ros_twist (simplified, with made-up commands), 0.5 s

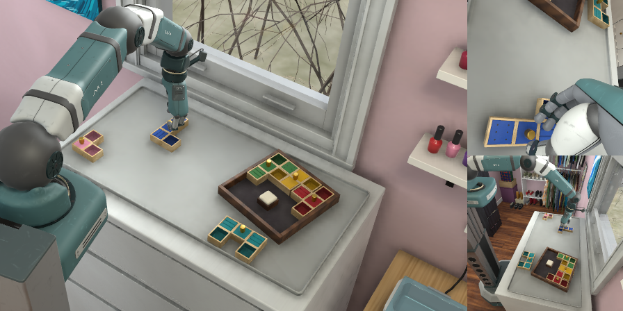R 676 11 71, 27 39 -88, -73 -51 -45, 25, tips 15 27 125, 24 67 126, 6 66 125. Base. Camera -573 -545 1222, 70 21 -69, 34 -94 6

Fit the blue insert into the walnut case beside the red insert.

twist: {linear: {x: 0.002, y: 0.005, z: -0.017}, angular: {x: 0.00, y: 0.00, z: 0.01}}
gripper: {position: 0.015}
thumb: {thumb_x: 0.000, thumb_y: 0.012, thumb_z: 0.000}
index: {index_x: 0.000, index_y: -0.012, index_z: 0.000}
middle: {middle_x: 0.000, middle_y: -0.009, middle_z: 0.002}
cmd_vel: {linear: {x: 0.000, y: 0.000}, angular: {z: 0.000}}
